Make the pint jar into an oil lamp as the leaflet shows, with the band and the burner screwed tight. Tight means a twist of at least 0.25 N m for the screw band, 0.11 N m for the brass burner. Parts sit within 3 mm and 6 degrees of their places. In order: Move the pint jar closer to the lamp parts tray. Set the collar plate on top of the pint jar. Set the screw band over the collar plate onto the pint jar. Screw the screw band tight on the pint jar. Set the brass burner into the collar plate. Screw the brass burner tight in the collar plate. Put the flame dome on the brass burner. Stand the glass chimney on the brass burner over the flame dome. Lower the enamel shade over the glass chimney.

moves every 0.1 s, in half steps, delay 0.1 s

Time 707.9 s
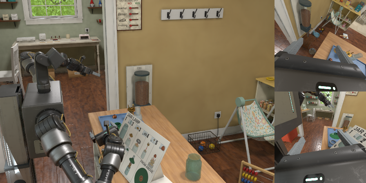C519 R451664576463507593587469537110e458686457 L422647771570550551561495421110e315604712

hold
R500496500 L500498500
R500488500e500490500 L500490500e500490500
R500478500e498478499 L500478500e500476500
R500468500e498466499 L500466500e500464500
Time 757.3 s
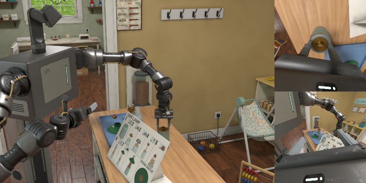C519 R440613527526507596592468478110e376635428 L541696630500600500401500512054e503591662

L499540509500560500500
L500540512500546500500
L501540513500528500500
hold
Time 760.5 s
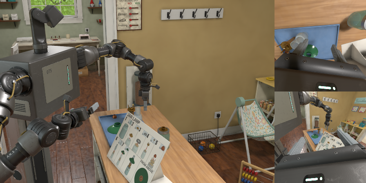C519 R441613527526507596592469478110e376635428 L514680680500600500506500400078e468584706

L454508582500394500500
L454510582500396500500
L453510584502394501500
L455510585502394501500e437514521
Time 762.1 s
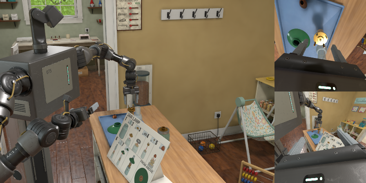C519 R441613527526507596592469478110e376635428 L491689721500600500596500527078e438589719

L500546500e533490493
L500542500e531492492
L501538498e533496490
L498534499
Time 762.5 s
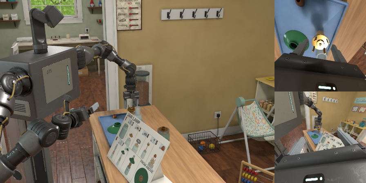C519 R441613527526507596592469478110e376635428 L491699721500600499596500527078e444588718

L498522499
hold
hold
hold
L500500500500500500460
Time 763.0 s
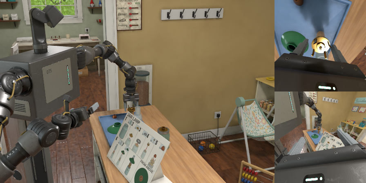C519 R441613527526507596592469478110e376635428 L491703721500600499596500527078e448588716

L500500500500500500460
L500500500500500500460
L500500500500500500460
L500500500500500500490
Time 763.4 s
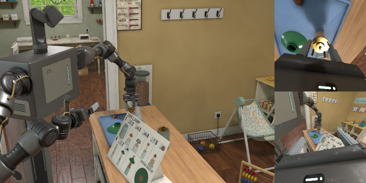C519 R441613527526507596592469478110e376635428 L491703721500600499596500527057e448588716

L500500500500500500490
L500500500500500500490
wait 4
L500468500
L500436500e460484517
L498414499
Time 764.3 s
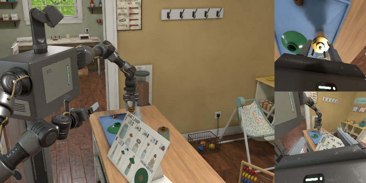C519 R442613527526507596592469478110e376635428 L491701721500600500596500527057e447587717

L497408501
L500412500
L507420497
L530436491501494503500
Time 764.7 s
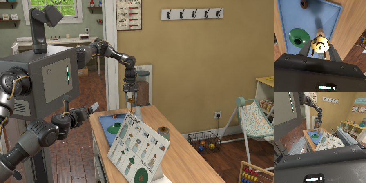C519 R441613527526507596592469478110e376635428 L491683721501600500596499527057e437584720

L557452485502486501500
L589466476500478500500
L612476470500472500500
L623484465500470500500
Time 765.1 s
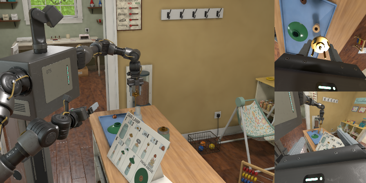C519 R441613527526507596592469478110e376635428 L501672718501600500594500535057e444583718

L625488461500468500500
L621490452500466500500
L614490441502464501500e618498417
L605488425502462501500e608484410
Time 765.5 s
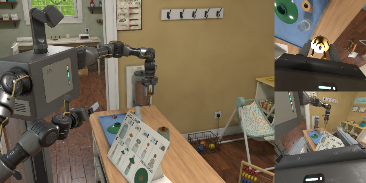C519 R442613527526507596592469478110e376635428 L524669712500600499585501553057e469585706

L596482414501460498500e587474413
L578482398501456498500e567476422
L555484388501456498500e547478438
L533484379500458500500e534480458
